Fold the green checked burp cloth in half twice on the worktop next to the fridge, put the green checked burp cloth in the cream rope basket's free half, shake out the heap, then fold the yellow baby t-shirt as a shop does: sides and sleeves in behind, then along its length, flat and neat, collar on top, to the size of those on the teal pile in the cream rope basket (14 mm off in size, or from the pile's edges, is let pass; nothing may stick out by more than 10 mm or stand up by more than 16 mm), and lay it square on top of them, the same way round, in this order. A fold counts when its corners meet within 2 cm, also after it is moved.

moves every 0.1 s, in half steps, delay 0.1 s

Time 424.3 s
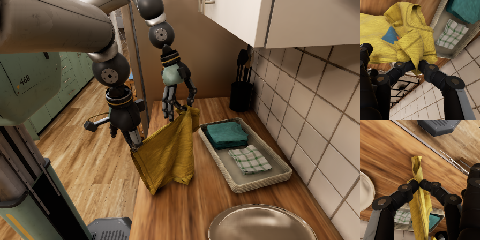C533 R463587353500600510436493577000t500490645i523584643m500507647r477578645e458493276 L505574390533593484582480553000t500505644i523422645m500488645r477422645e456488468

R491458457502510500500 L500446442495492492500
R491462459502508502500 L498452446495494492500e503472455
R494468466502506502500e459478460 L499460454495496492500
R495476472502506500500e463474472 L498468464495496494500
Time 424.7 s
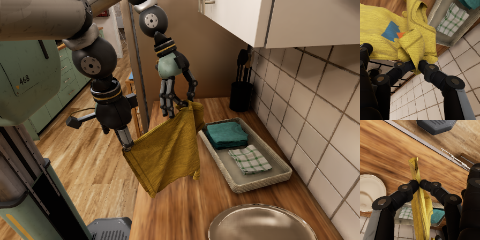C533 R462578344501599513442490581000t500490645i523584643m500507647r477578645e449491264 L505563378539591483578478559000t500505644i523422645m500488645r477422645e457482458

R494482485e476486482 L498478478498496496500
R495488492500502500500e489498491 L499484488
R498494496e494496497 L500492496
Re498496500
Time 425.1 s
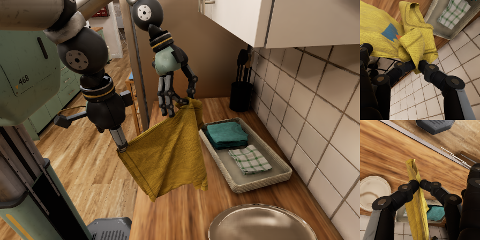C533 R461574339501599514445489583000t500490645i523584643m500507647r477578645e443487259 L505558371542589482576477561000t500505644i523422645m500488645r477422645e456479453

hold
L496500502
hold
hold
